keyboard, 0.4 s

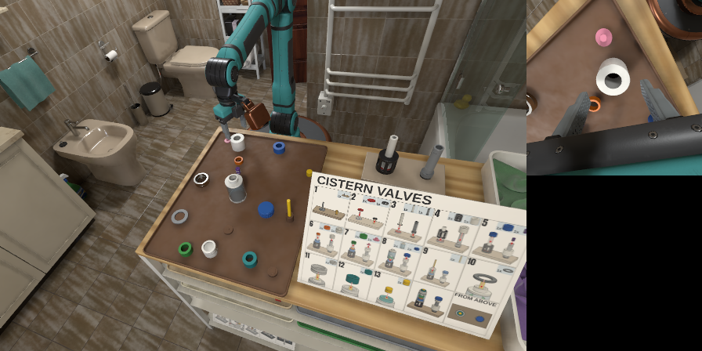R -172 647 810, 1 100 0, 67 0 74, 71. Base. Camera 737, -8 74 66, 99 11 0

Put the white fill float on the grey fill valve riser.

> f1
